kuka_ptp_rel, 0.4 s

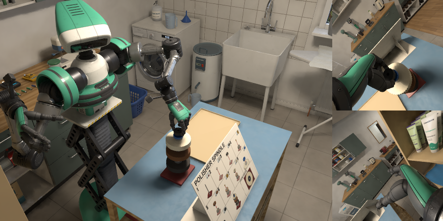R joints 12 45 62 132 63 -97 82, 342 -461 518, 81 49 -32, 51 -86 -3, 96, tips 15 -12 123, 21 106 124, 4 106 125, -13 107 122, -28 104 102. L joints 103 28 -98 99 67 -68 64, 520 -2 270, -1 1 -100, -97 23 1, 22, tips 16 -20 124, 15 -71 125, 6 -43 70, -10 -40 62, -21 -39 56. Torso joints 384. Base. Camera 1018 -836 1076, -45 68 -58, 84 55 -2

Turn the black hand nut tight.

L: PTP_REL {A1 -7.84, A2 2.36, A3 8.54, A4 -10.53, A5 26.74, A6 7.34, A7 -61.31}
L: GRIP(7.0)
L: SET_middle({middle_x 0.1, middle_y -0.1, middle_z -3.6})
L: SET_ring({ring_x 0.2, ring_y -0.7, ring_z -3.4})
L: SET_little({little_x -0.7, little_y -1.1, little_z -2.0})
